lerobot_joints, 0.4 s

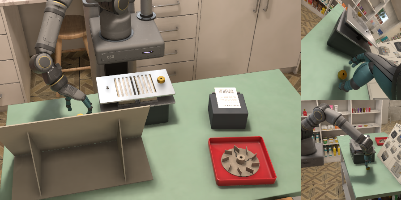R joints 52 49 18 83 27 59 -115, 471 -199 822, 0 0 -100, 50 87 0, 58, tips 12 4 104, 20 74 105, 5 74 105. Torso joints 513. Base. Camera 1567 -180 1748, -75 16 -64, 22 98 0
{"j1.pos": 51.8, "j2.pos": 49.1, "j3.pos": 18.5, "j4.pos": 82.7, "j5.pos": 26.6, "j6.pos": 58.8, "j7.pos": -114.7, "grip.pos": 71, "thumb_x.pos": 12.5, "thumb_y.pos": 4.0, "thumb_z.pos": 104.3, "index_x.pos": 20.0, "index_y.pos": 74.2, "index_z.pos": 105.1, "middle_x.pos": 5.0, "middle_y.pos": 74.1, "middle_z.pos": 105.0, "t1.pos": 512.8, "forward.pos": 0.0, "left.pos": 0.0, "turn_left.pos": 0.0}

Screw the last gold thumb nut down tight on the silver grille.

{"j1.pos": 51.6, "j2.pos": 49.4, "j3.pos": 18.5, "j4.pos": 83.0, "j5.pos": 26.6, "j6.pos": 58.1, "j7.pos": -114.8, "grip.pos": 72, "thumb_x.pos": 11.9, "thumb_y.pos": 4.0, "thumb_z.pos": 104.3, "index_x.pos": 20.1, "index_y.pos": 74.5, "index_z.pos": 104.9, "middle_x.pos": 4.9, "middle_y.pos": 74.6, "middle_z.pos": 105.1, "t1.pos": 512.8, "forward.pos": -0.1, "left.pos": 0.0, "turn_left.pos": 0.0}
